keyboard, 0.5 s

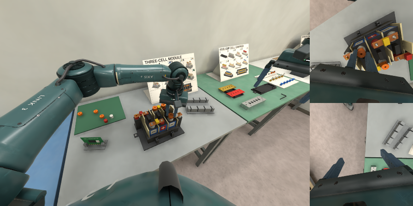R 427 202 296, 1 100 -1, -63 1 78, 110. L 79 366 342, 0 100 -1, -97 0 25, 25. Base. Camera 499, 0 66 75, 100 0 0

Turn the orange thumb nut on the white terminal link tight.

L> e23 x25
